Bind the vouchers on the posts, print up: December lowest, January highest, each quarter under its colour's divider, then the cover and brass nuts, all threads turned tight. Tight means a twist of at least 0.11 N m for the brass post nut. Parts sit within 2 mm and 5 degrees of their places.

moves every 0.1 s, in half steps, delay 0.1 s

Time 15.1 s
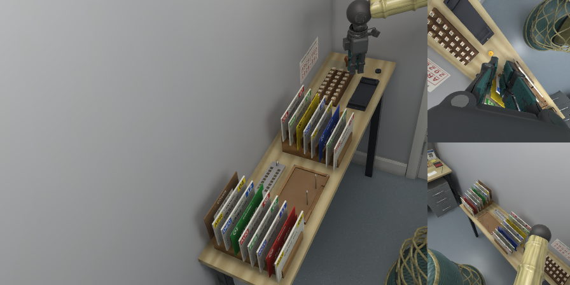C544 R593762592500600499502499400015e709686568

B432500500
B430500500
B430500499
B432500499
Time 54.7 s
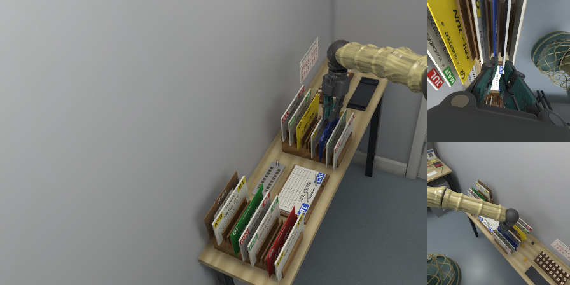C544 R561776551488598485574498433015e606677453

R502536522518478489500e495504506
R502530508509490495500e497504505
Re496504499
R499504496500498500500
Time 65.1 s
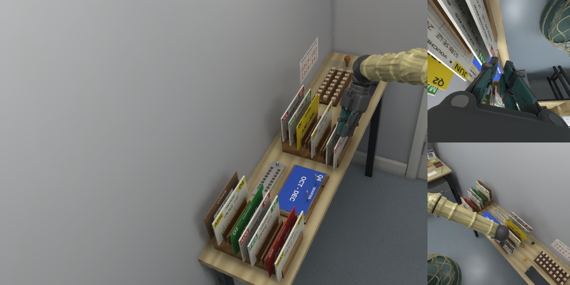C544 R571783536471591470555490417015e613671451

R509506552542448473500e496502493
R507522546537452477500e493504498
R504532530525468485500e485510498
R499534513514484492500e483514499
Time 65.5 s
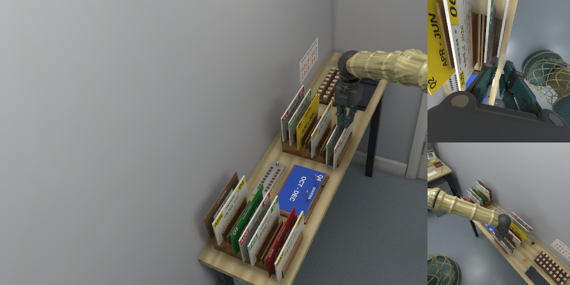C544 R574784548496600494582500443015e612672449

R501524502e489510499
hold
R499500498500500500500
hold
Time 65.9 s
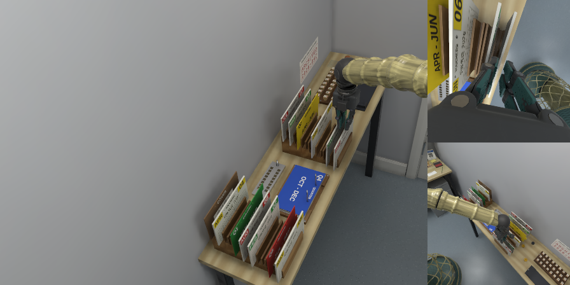C544 R574788550500600500586500449015e610673449

R499502498
R499512498
R498522499498498501500
R498534499
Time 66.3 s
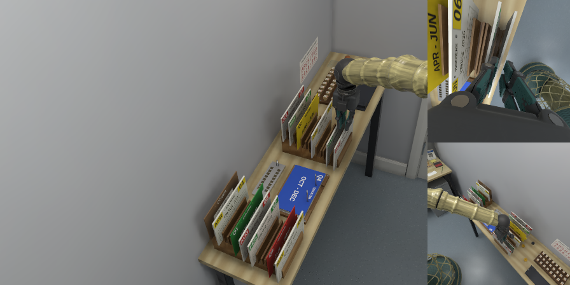C544 R574789550500600500586500449015e609674449

R499538498
R501532498
R500518500
R500508500
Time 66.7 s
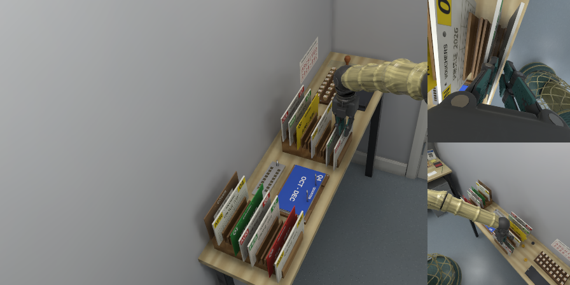C544 R573797549500600499586499450015e607676452

R500502500500500500485
hold
hold
hold
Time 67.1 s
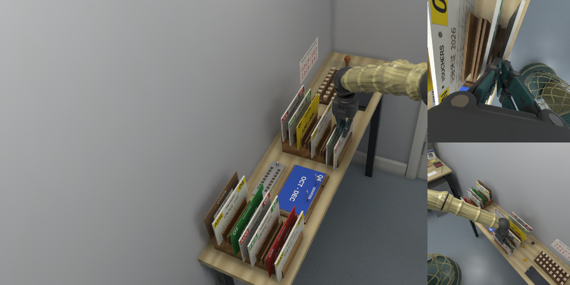C544 R573798549500600499586499449005e606677452

R500494500
R499476498e510490493
R501450498500502500500e519482486
R500416492495506504500e529472479
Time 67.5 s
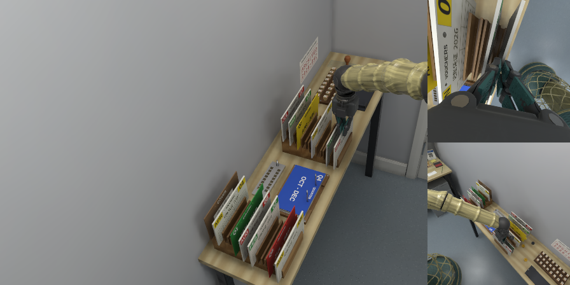C544 R573795549500600499586499449005e607676452

R498398480488514508500e539464478
R493410462473532516500e549462496
R487440448461546524500e554464516
R483470447456552527500e554470530
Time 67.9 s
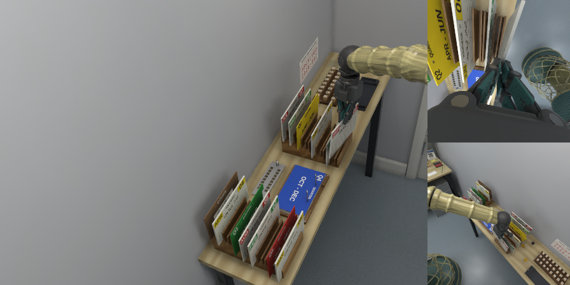C544 R572776543490599487576499435005e615669448

R479488448454552528500e552474537
R474496447452554528500e551476541
R473502450452554528500
R472506454452554528500
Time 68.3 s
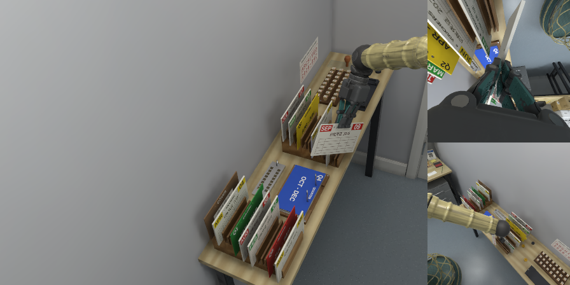C544 R567773532461585464547485413005e626663455

R473508456452554528500
R471508456454554528500
R471510456454554528500
R471512456454554528500
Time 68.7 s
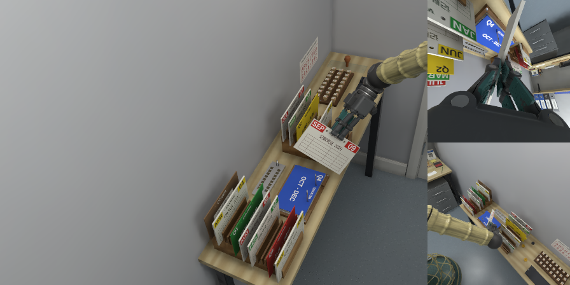C544 R561775523430560461516460410005e636659462

R472514460454556530500
R470516461454556530500
R470520461454554528500
R469524463453552526500
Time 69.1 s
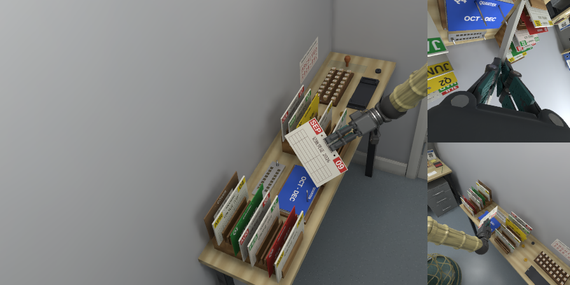C544 R555778514407531479493432427005e644658470

R469526465456552527500
R469530465456552527500e457532531
R467536466456550527500e439540528
R465544466458550527500e428550531
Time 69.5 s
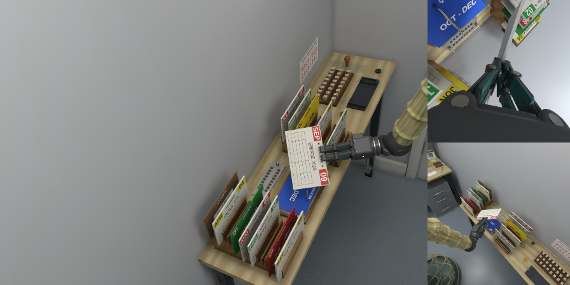C544 R548783507401510510487410459005e640662477

R467552466458550527500e419562536
R472566467461546524500e410576543
R475580470466538520500e405590546
R482574480477526515500e421582537
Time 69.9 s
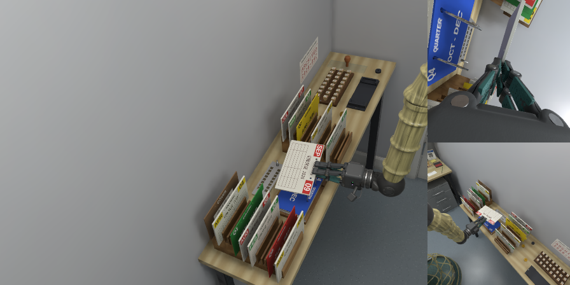C544 R541795500410501544495400492005e623676484

R490554488490512507500
R496526493497504503500
R498508494
hold
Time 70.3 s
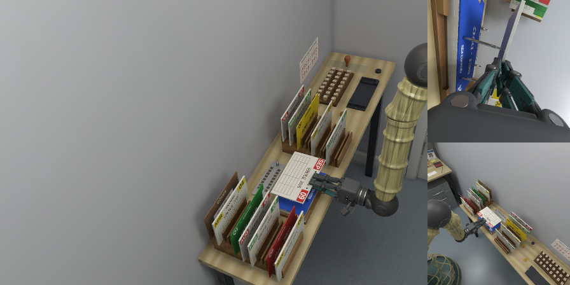C544 R539805498415500552500400500005e611689490

hold
hold
R502498501
R501500502
R501502502499500498500
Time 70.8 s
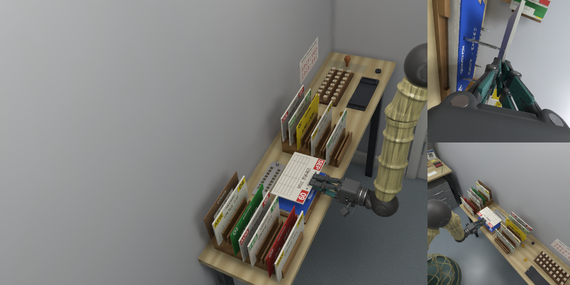C544 R539805498415500552500400500005e611689490

R500506500497500497500
R500510500497500497500
R500520500
R500536500499500496500
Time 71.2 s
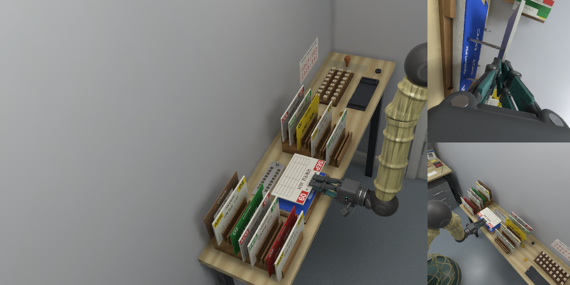C544 R539807498415503552498400502005e611689491

R500546500499500496500
R500542500499500496500
R500530500497500497500e482520501
R499516498e491508498
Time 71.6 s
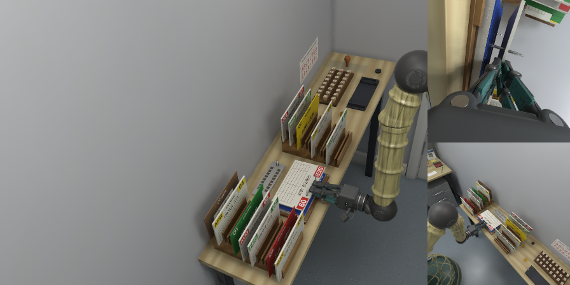C544 R539817498415506552495400503005e606696493

hold
hold
hold
R502498499502500499510
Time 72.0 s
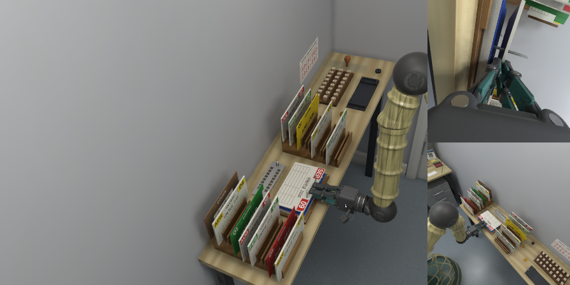C544 R539818498415507552494400504005e605697492

R500498500502500499509
hold
R500500500
Re503504512
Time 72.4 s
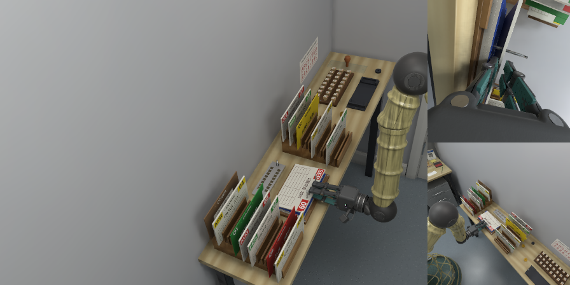C544 R539818498415507552494400503015e605696492

Re517512537
Re527520557
Re532524566
R499500498e533528565
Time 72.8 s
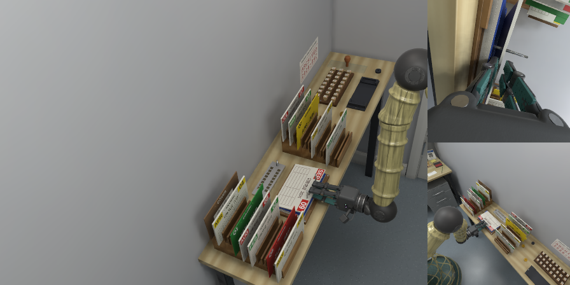C544 R539818498415507552494400503015e608699499

Re535530563
Re534532561
Re534534561
Re536536558
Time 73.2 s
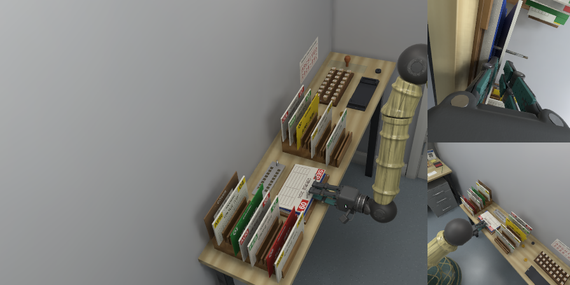C544 R539818498415507552494400503015e615705513

Re535538556
Re534540553
Re533540549
Re535542548
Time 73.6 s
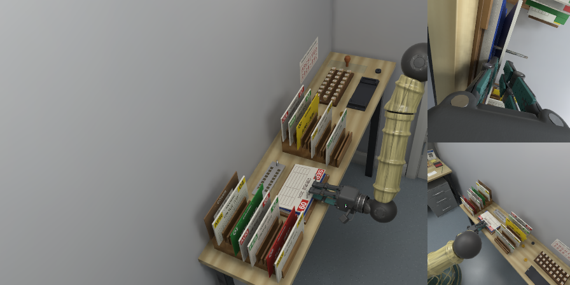C544 R539818498415507552494400503015e622713525

R499498498e537546550
R499500498499498502500e534546546
Re533548542
Re535548542
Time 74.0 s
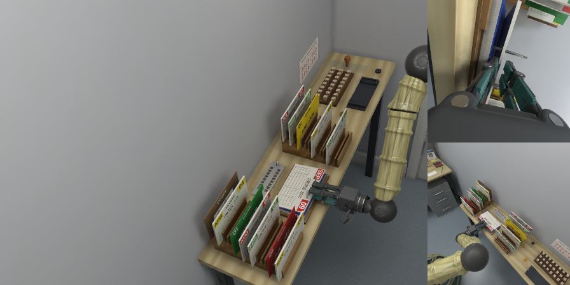C544 R539818498415507552494400504015e630723536

Re534550538
R500498500e533548534
Re532550532
R516498489502498499500e526538524
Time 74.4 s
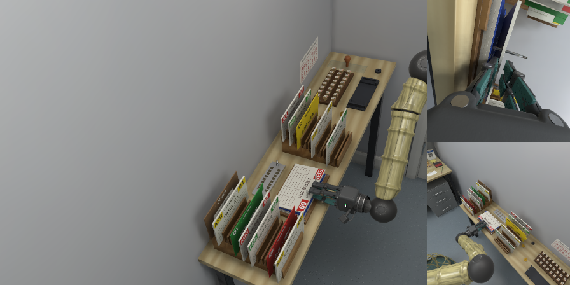C544 R539818498415507552494400504015e637734544

R542496471503496497500e518516513
R547482453512484492500
R526462445529464483500
R498448449539452478500
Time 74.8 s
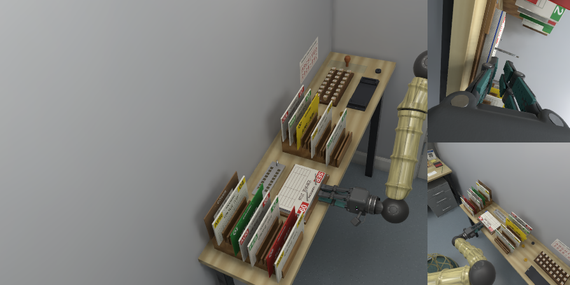C544 R546815491411507545490401496015e642737547

R476444459541448476500
R461446467542448473500
R452444472544446471500
R449444473544444471500
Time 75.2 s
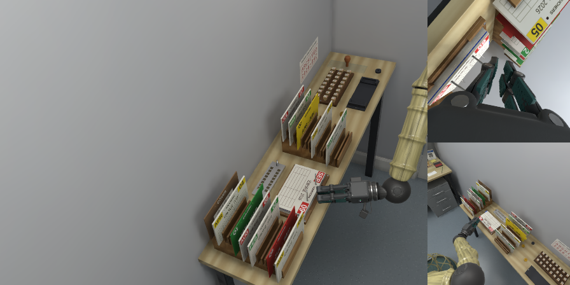C544 R541803482402515511481410460015e652713541

R447444476544444471500
R446444478544444471500
R443446477544444471500
R443448475544446471500
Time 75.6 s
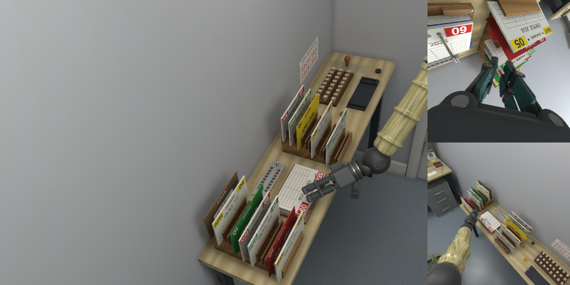C544 R529792476409536479490433427015e661691529

R441452477544446473500
R442456479544446473500
R442458479542446473500e451534510
R440460474542446473500e425526493
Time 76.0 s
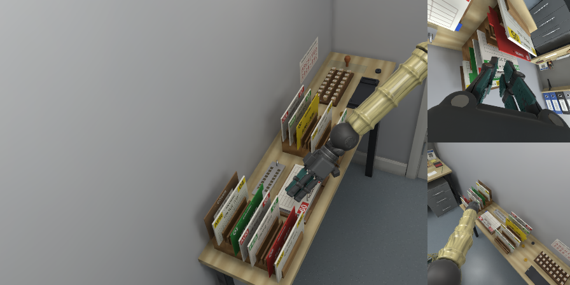C544 R517782471432563463513461409015e659690527

R439462468542446473500e405516473
R437468470544446473500e391506453
R438472472544446473500
R437476470544446473500
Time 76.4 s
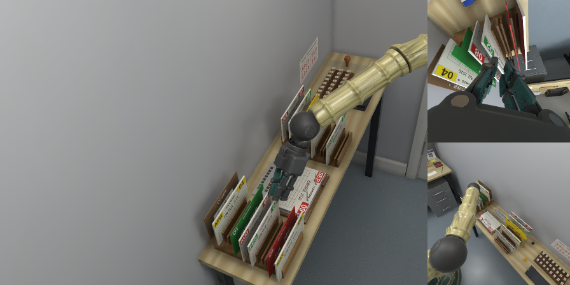C544 R503774465462586466546485412015e640694521

R437480468544446473500
R437490470543448475500
R440510474541452476500
R452524477534460480500
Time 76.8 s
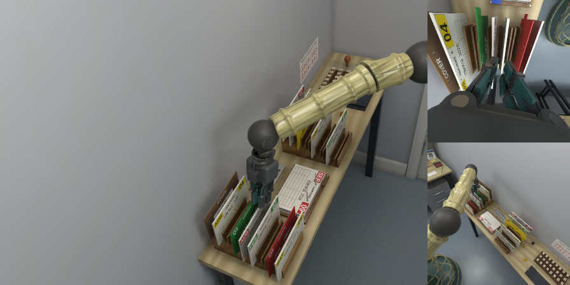C544 R490770459490599486576498435015e613695501

R469534486523474487500
R487530498512488497500
R498516501504496501500
hold
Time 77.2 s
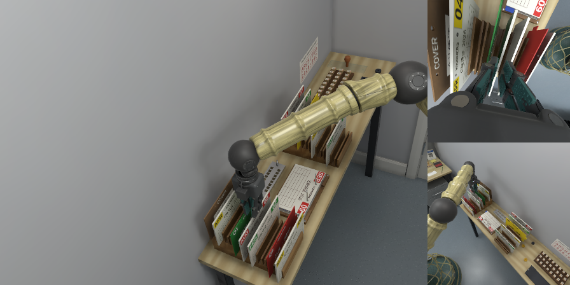C544 R484776457500600499586500448015e599699487

hold
hold
R501500504
hold
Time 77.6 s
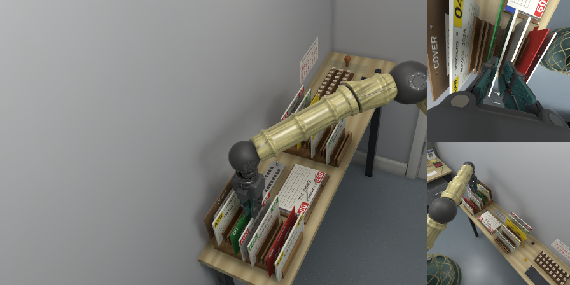C544 R484776456499600500586500449015e599699486

R502500501
R502500501
hold
hold
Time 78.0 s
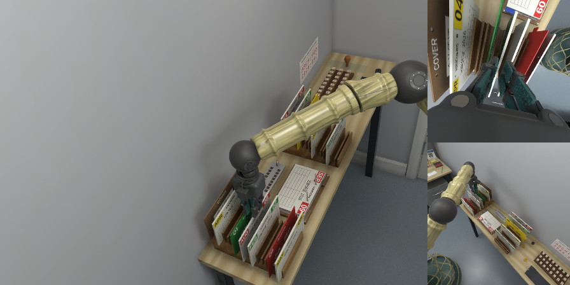C544 R484776457499600500586501449015e600699487

R500500500
hold
R500508500499502498500
R502520499e494512508
R500532500
R500538500
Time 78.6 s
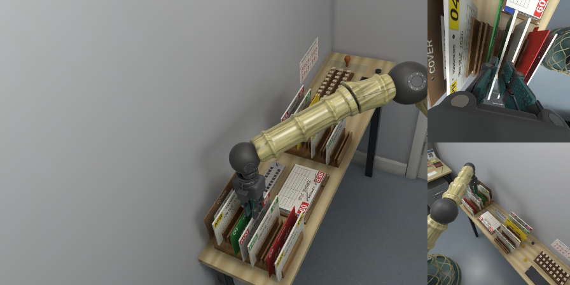C544 R484779457500600499585500448015e599700488

R500534500
R499522498
R500510500
R502504499500500500485
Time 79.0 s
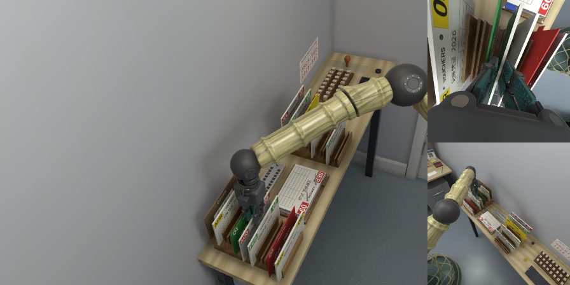C544 R484786457500600499585500448015e598702488

hold
hold
hold
R500498500
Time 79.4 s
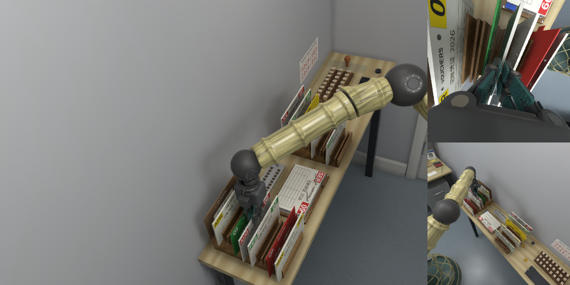C544 R484786457500600499585500448005e598702489

R500482500
R500458500
R502422501e515478496
R506392507498502501500e522470496
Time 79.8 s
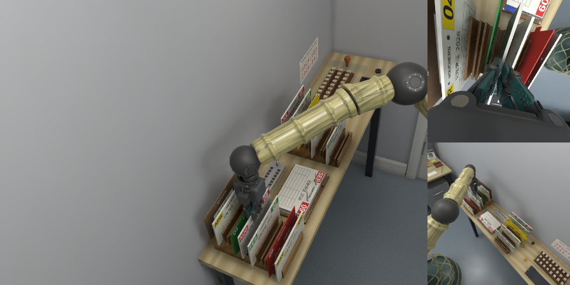C544 R484780457500600499585499448005e598701488

R516374520493508504500e541462511
R528374533486518508500
R543400542473532516500
R554434543461544524500
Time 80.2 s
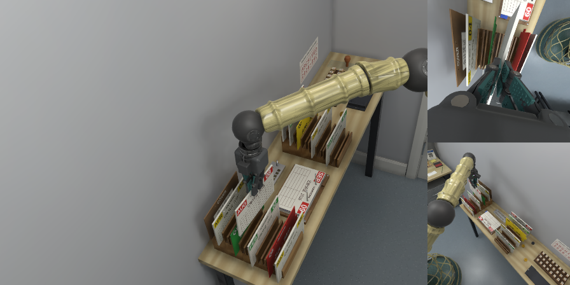C544 R489754462495600492580499440004e607693491

R558466542454550528500
R557488538454554528500
R556504534454554528500e634514603
R556512536452554528500
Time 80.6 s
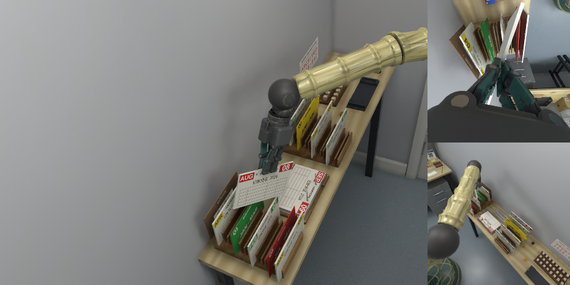C544 R500747471467589468552489415004e633688512

R557518538452554528500
R556522536452554528500
R553526531452554528500
R553528533454554528500
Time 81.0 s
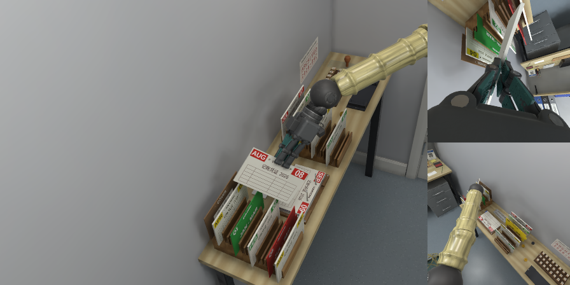C544 R512751479435564460520464409004e662692529

R552530535454554528500
R552532535454554528500
R549536534454554528500
R546536537456554527500
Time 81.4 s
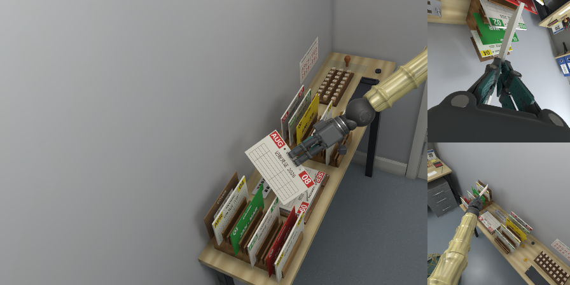C544 R524758487410535475496435424004e680689530

R544542537456554527500
R542548538456556527500
R538558537454556528500
R534566532454554528500
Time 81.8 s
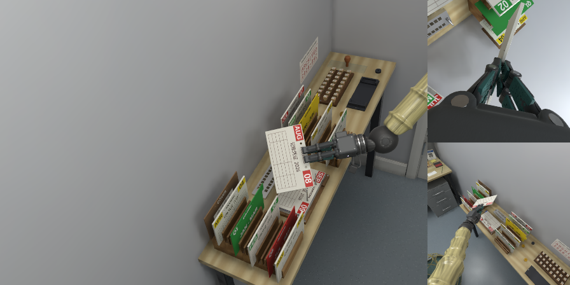C544 R534767496401512507486412455004e681688530

R528584525458552527500e390554523
R519602515460550526500e339526482
R506612498467540522500e325538471
R497616484477530515500e345574491
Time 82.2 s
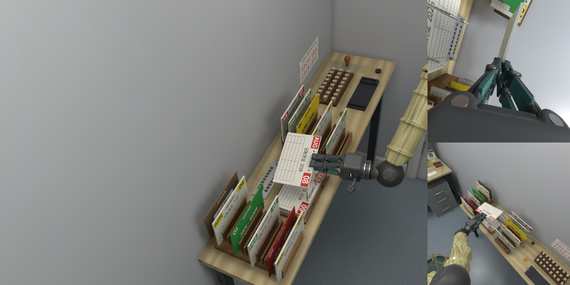C544 R540787501409501541494401490004e659698533

R496598487486518508500e388582503
R495570491493508504500
R495534489
R496512493
